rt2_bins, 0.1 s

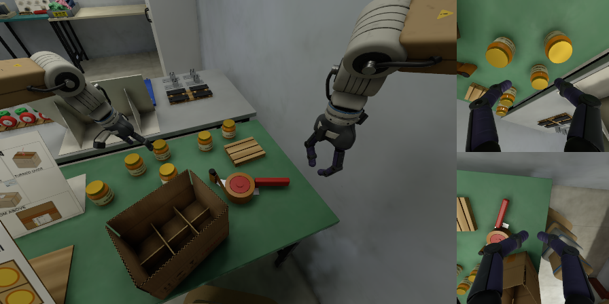R 436 -163 255, -4 -3 -100, -85 -53 5, 14, tips 0 -16 146, 0 15 147. L 520 397 166, 30 -11 -95, 24 97 -4, 73, tips 0 45 146, 0 -45 146. Base. Camera 101 15 627, 68 11 -72, 16 -99 0

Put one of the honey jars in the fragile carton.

0 128 128 128 128 128 128 226 128 128 128 128 128 128 128 144 117 129 126 143 106 128 128 128 128 128 128 128 128 128
